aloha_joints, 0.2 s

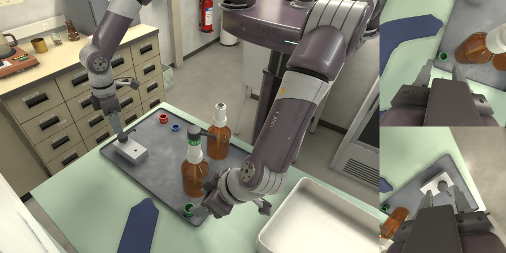R joints 8 73 11 49 0 46 12, 593 -258 129, 0 0 -100, -34 -94 0, 52. L joints 5 86 -1 58 -129 -44 59, 599 119 94, 13 -53 -84, -97 -24 1, 51. Torso joints 885. Base. Camera 840 329 633, -53 -53 -67, -69 73 -3
[0.094, 1.494, -0.009, 1.013, -2.256, -0.769, 1.031, 0.54, 0.131, 1.274, 0.199, 0.856, 0.003, 0.808, 0.213, 0.56, 0.885, 0.000, 0.000, 0.000]

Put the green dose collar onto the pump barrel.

[0.064, 1.579, -0.026, 0.928, -2.258, -0.766, 1.067, 0.47, 0.131, 1.274, 0.199, 0.856, 0.003, 0.809, 0.213, 0.56, 0.885, 0.000, 0.000, 0.000]
